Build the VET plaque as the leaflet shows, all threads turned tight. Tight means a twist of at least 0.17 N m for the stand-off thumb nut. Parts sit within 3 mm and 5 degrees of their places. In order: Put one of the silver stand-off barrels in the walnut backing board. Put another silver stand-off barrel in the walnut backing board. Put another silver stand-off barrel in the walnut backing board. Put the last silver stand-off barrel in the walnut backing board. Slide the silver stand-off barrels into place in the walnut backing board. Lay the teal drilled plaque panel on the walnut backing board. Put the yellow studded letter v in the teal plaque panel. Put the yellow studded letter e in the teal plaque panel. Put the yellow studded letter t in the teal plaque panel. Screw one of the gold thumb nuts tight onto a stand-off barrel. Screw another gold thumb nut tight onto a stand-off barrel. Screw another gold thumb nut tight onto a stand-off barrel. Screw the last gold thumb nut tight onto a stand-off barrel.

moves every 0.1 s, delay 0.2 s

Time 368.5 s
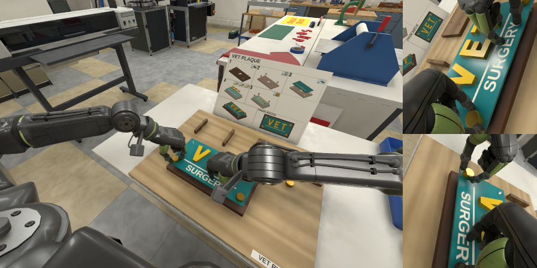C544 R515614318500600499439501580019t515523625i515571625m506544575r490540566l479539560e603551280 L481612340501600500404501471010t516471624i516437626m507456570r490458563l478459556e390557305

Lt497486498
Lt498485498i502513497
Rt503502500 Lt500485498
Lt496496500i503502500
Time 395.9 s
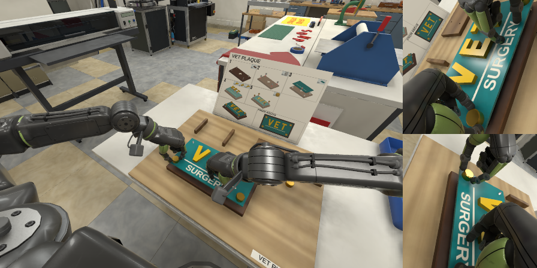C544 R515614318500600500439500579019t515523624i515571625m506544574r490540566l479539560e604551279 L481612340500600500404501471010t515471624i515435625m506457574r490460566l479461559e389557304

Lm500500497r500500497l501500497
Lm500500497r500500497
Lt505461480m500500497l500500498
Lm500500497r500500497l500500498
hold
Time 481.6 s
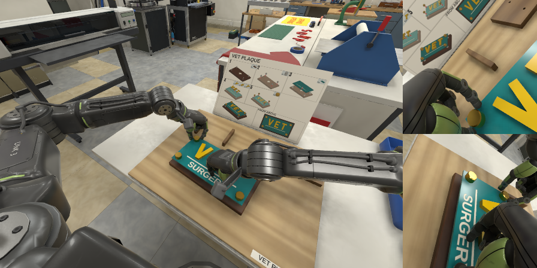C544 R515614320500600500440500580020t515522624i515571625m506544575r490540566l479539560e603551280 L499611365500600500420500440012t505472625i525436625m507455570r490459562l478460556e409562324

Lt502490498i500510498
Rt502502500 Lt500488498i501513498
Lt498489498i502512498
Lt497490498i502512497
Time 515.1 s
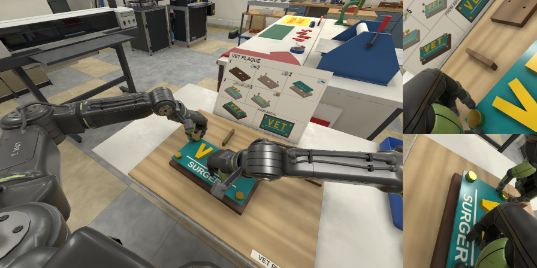C544 R515614320500600500440500580020t515523624i515571625m506544575r490540566l479539560e603551280 L499612366500600500420500440016t514475624i516432626m506455569r490458562l479459556e409562324

hold
Ri499503500 Lt498489498i503510497
Lt497488498i503511497
Lt496487498i504511497
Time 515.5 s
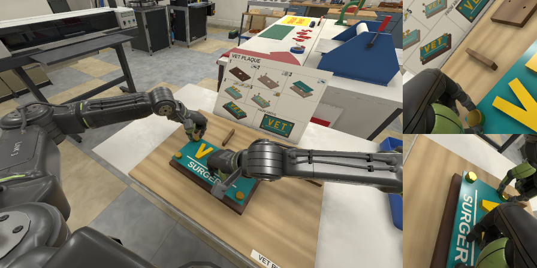C544 R515614320500600500440500580020t515523625i515570626m506544574r490540566l479539560e603551280 L499612366500600500420500440011t514472624i516437626m507455569r490458562l479459556e409562324

Ri500503500 Li504512497
Lt496486498i504512497
L501500500t496485497i502513496
Lt497485497i501513496
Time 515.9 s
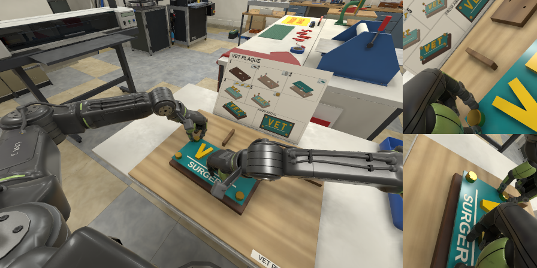C544 R515614320501600500440500580019t515523624i515571625m506544575r490540566l479539560e603551280 L499612366500600500420500440009t511471625i522438626m506455569r490458562l479459556e409562324

Lt494496499i503503500
Lt494498499i504500500
Lt494500499i504498500
Lt498502500i501497500
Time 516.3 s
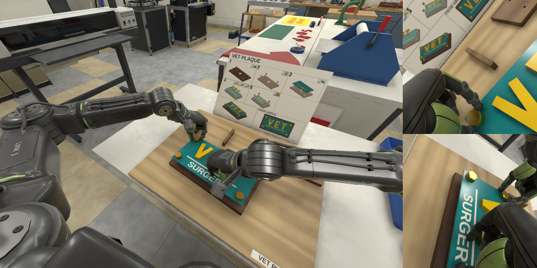C544 R515614320501600500440501580020t515523624i515571625m506544575r490540566l479539560e603551280 L499612366500600500420500440005t503468625i528441626m506455569r490458562l479459556e409562324

Rt502500500 Lt505506500i496494500
Lt511508500i489493500
Lt515507500i487494500
Ri499502501 Lt511502500i490498500
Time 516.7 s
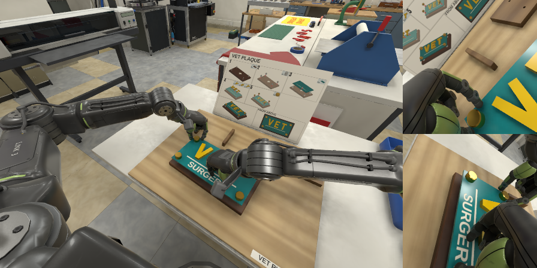C544 R515614320501600500440501580020t515523624i515571625m506544575r490540566l479539560e603551280 L499612366500600500420500440010t502471624i528436626m506455569r490458562l479459556e409562324

Lt506495499i495505499
Lt502489498i499511498
Ri500503501 Lt501487498i501513498
Lt498489498i501511498
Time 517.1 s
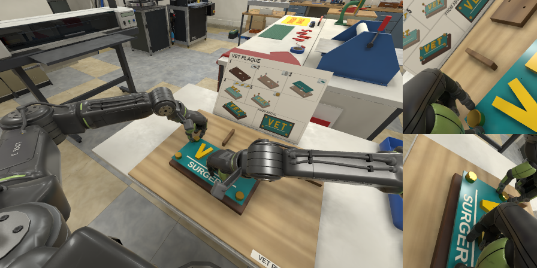C544 R515614320500600500439500580020t515522624i515570625m506544574r490540566l479539560e603551280 L499612366500600500420500440013t515473624i516435626m507455569r490458562l479459556e409562324

Rt502501501 Li502510497
Lt497488497i503510496
Lt497488497i505511496
Rt502501501 Lt496487497i505511497
Lt496486498i505512498
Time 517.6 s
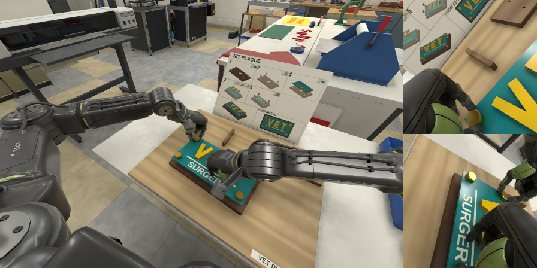C544 R515614320500600501440500580020t515523624i515571626m506544574r490540566l479539560e603551280 L499612366500600500420500440011t513472625i517437626m507455569r490458562l479459556e409562324

Lt496485498i503512497
Lt497485498i501512497
Li499512497
Lt494497499i503501500
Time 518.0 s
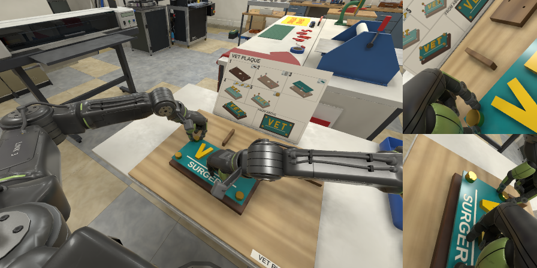C544 R515614320500600500440500580019t515523625i515571626m506544574r490540566l479539560e603551280 L499612365500600500420500440008t509470625i525440626m506455569r490458562l479459556e409562324

Lt492499499i504498500
Lt494500499i503497500
Lt501504500i498494500
Lt509507500i492493500
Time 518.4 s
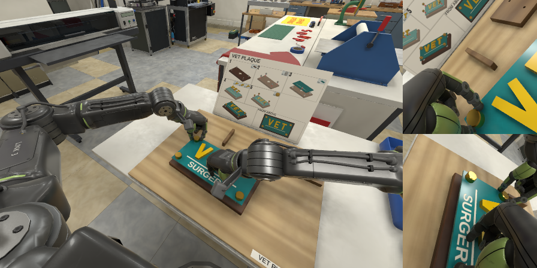C544 R515614320500600500440500580019t515523625i515571626m506544574r490540566l479539560e603551280 L499612366500600500420500440005t501468625i529441626m506455569r490458562l479459556e409562324

Lt514507500i487493500
Lt513504499i488497499
Lt508498499i493502499
Lt504492498i498509498
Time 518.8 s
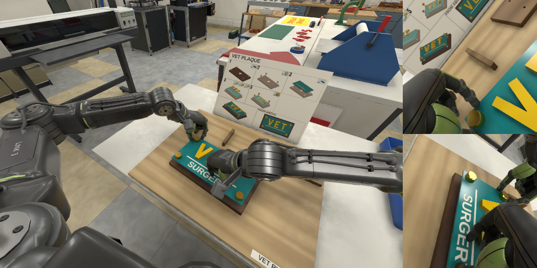C544 R515614320500600500440500580019t515523625i515571626m506544574r490540566l479539560e603551280 L499612366500600500420500440015t508474625i523433626m506455569r490458562l479459556e409562324

Ri499503500 Lt502488498i501512498
Lt498488498i501511498
Rt502500500
Li502510498
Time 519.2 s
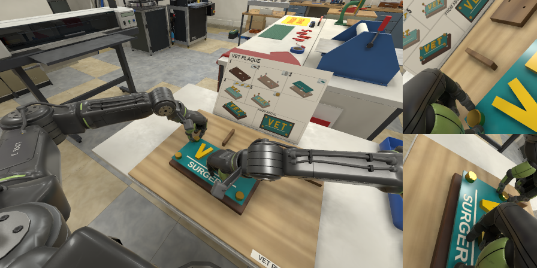C544 R515614320500600500440500580019t515523625i515571626m506544574r490540566l479539560e603551280 L499612366500600500420500440012t515472624i516436625m507455569r490458562l479459556e409562324

Lt498489497i503510497
Lt498488497i504511497
Lt497488498i504511497
Ri500503500 Lt497487498
Lt497487498i502511497
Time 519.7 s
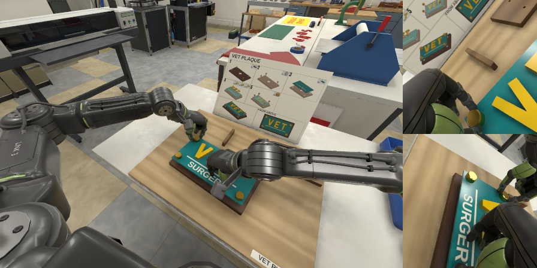C544 R515614320500600500440500580020t515523624i515571625m506544575r490540566l479539560e603551280 L499612366500600500420500440011t513471624i519437626m506455569r490458562l479459556e409562324

Li501511497
Ri500502501 Lt495498499i503501500
Lt494501499i503498500
Lt495502499i503496500
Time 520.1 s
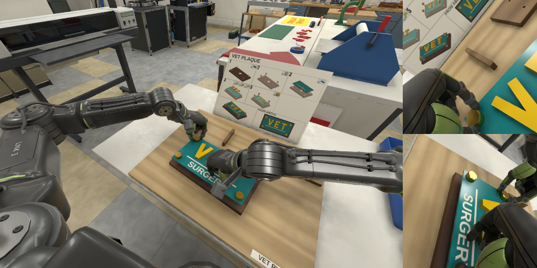C544 R515614320501600500440500580020t515523624i515571625m506544575r490540566l479539560e603551280 L499612366500600500420500440009t509471625i523439626m506455569r490458562l479459556e409562324

Lt499503500i500496500
Rt502501501 Lt505504500i496496500
Lt509504500i492496500
Lt510503500i491497500
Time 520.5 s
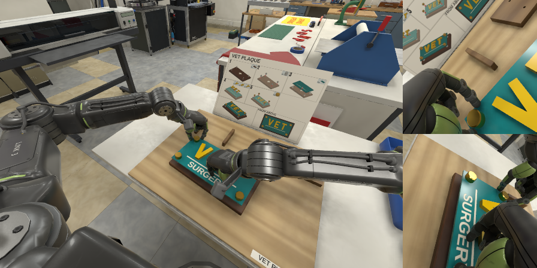C544 R515614320500600500440500580020t515523624i515571625m506544575r490540566l479539560e603551280 L499612366500600500420500440013t504473624i525434626m506455569r490458562l479459556e409562324

Lt507499500i494501500
Lt503493499i497507499
Lt501488498i500512498
Lt501487497i501513497
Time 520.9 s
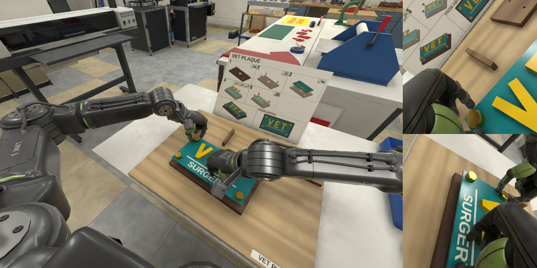C544 R515614320500600500440500580019t515523624i515571625m506544575r490540566l479539560e603551280 L499612366500600500420500440017t515475624i516432626m506455569r490458562l479459556e409562324

Lt499489498
Ri499502501 Lt498489498
Li502510498
Lt498489497i503510497
hold
Lt498489497i503510497
hold
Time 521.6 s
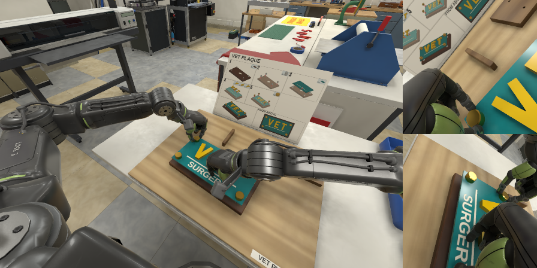C544 R515614320500600500440500580019t515523625i515570626m506544574r490540566l479539560e603551280 L499612366500600500420500440011t513472624i517437626m507455569r490458562l479459556e409562324

Lt498488497i502510497
Ri500503500
L501500500t497501500i501498500
Lt497504500i502495500
Li501495500
Lt501503500i499496500
Lt504502500i496498500
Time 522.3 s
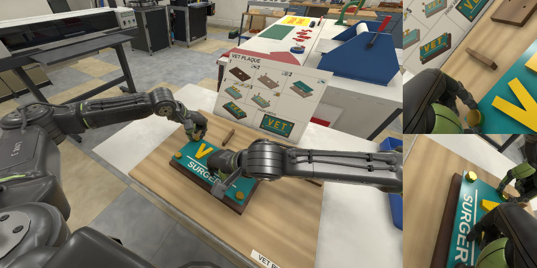C544 R515614320500600500440500580019t515523624i515571625m506544575r490540566l479539560e603551280 L499612366500600500420500440013t511473624i520435626m506455569r490458562l479459556e409562324

Lt505501500i495499500
Lt504499500i496501500
Lt502495499i498505499
Lt501490498i500511498
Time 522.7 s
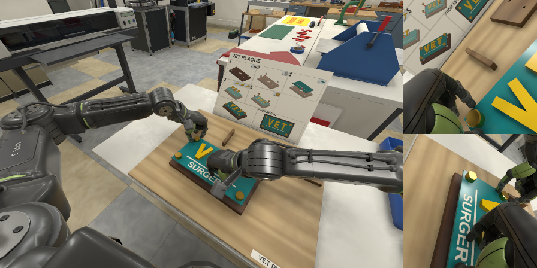C544 R515614320500600500440500580019t515523625i515571625m506544575r490540566l479539560e603551280 L499612366500600500420500440018t513476624i517431626m506455569r490458562l479459556e409562324

Lt501487498i501513498
Lt499488498i502511498
hold
Rt502500500 Lt499489497
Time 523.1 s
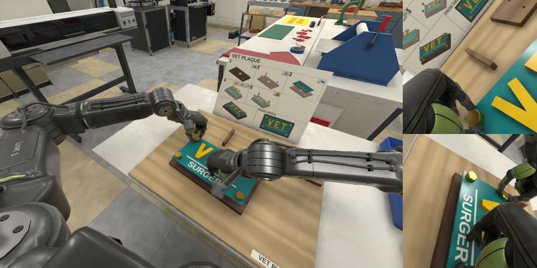C544 R515614320501600500440500580019t515523625i515571625m506544575r490540566l479539560e603551280 L499612366500600500420500440012t515472624i515436625m507455569r490458562l479459556e409562324

Lt499489497
hold
hold
Lt499489497i502510497
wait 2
Rt502501501 Lt501491498i501508498
Lt500497499i500501499
Lt499503500i500495500
Lt499504500i500495500
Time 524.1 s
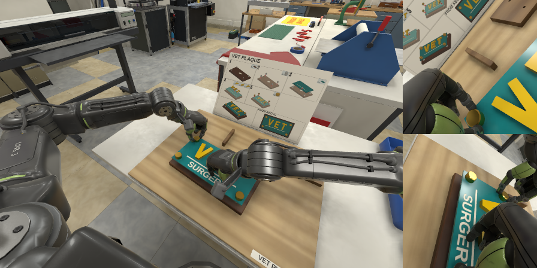C544 R515614320500600500440500580020t515523624i515571625m506544575r490540566l479539560e603551280 L499612366500600500420500440011t514472624i517437626m507455569r490458562l479459556e409562324

hold
Lt501502500i499498500
Lt502501500i498499500
Lt501500500i499500500
Lm500500501r500500501l500501501
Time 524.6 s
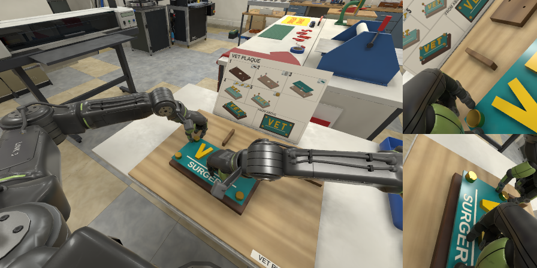C544 R515614320500600500440500580020t515523624i515571625m506544575r490540566l479539560e603551280 L499612366500600500420500440018t514476624i516431626m506455569r490458562l479459556e409562324

Li499500500m500500502r500500502
Ll500500502
Lt500495500i499505500m500501505r500502503l501501503
Ri499502501 L499499500
L498499501t500495500i500506500
Lt500501500i500504500
Lt501484495i503518494m500500498r500499498l500500498
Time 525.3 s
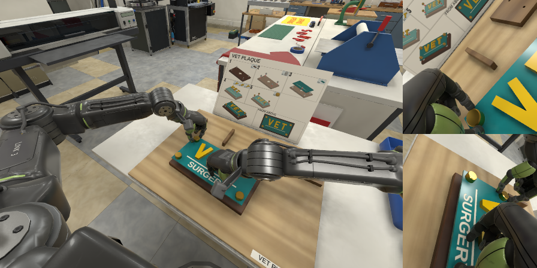C544 R515614320500600500440500580020t515523624i515571626m506544575r490540566l479539560e603551280 L498612366500600500420500440012t515473624i515435626m507456574r490460566l479461560e409562324

Ri500502500 Lt503471489i506530487m500500497r500500497
Lt504464484i507536481m500500497r500500497l500500497
Lm500500497r500500497
Lt505463483i508536481m500500497r500500497l501499497
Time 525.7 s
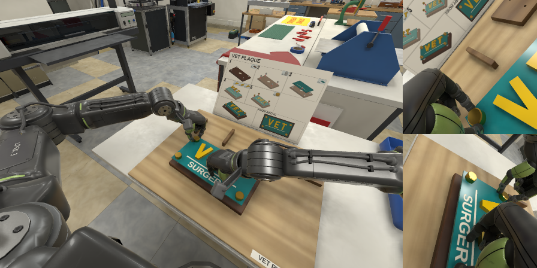C544 R515614320500600500439500580020t515523624i515570626m506544574r490540566l479539560e603551280 L498612366500600500420500440009t515470624i515438625m507456572r490460564l479461558e408562323

Lt505462482i508538479m500500497r500500497
Ri500503500 Lt505460480i508539477m500500497r500500497l501499498
Lm500500497r500499497l500500498
Lm500500497l500500498
